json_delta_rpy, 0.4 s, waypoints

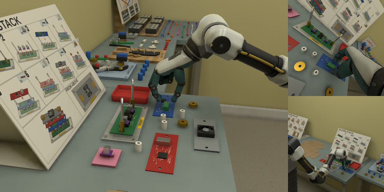R 543 -400 35, 1 -4 -100, 99 -15 2, 27, tips 15 26 124, 24 68 125, 6 68 125, -10 40 60, -22 39 55. Base. Camera 613 376 372, -1 -92 -40, -100 -1 3

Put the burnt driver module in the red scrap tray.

{"arm": {"position": {"x": 10.6, "y": 11.0, "z": 68.3}, "rotation": {"roll": 0.7, "pitch": 0.4, "yaw": 0.0}, "grip": 0.27, "thumb": {"thumb_x": 0.2, "thumb_y": -0.6, "thumb_z": -0.4}, "index": {"index_x": -0.1, "index_y": -0.7, "index_z": 0.0}, "middle": {"middle_x": 0.0, "middle_y": -0.4, "middle_z": -0.4}, "ring": {"ring_x": 0.0, "ring_y": 0.4, "ring_z": 3.2}, "little": {"little_x": -0.2, "little_y": 0.2, "little_z": 2.7}}, "base": {"forward": 0.1, "left": 0.0, "turn_left": 0.0}}
